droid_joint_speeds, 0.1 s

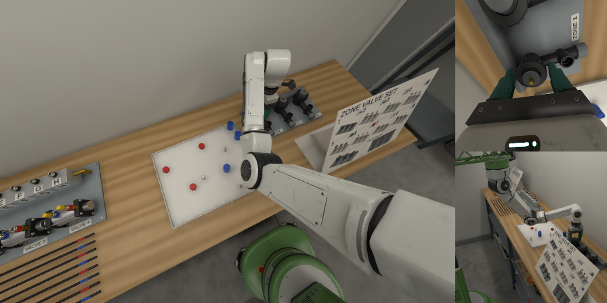R joints -17 31 45 85 -22 -107 -109, 798 -166 69, 0 0 -100, -98 18 0, 68. Torso joints 593. Base. Head -28 68. Camera 493 168 629, 33 -18 -93, -47 -88 0

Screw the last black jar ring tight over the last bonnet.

[0.19, -0.11, -0.33, 0.01, 0.18, -0.04, -1.90, 0.28, 0.006, 0.000, 0.000, 0.00, 0.00, 0.00]
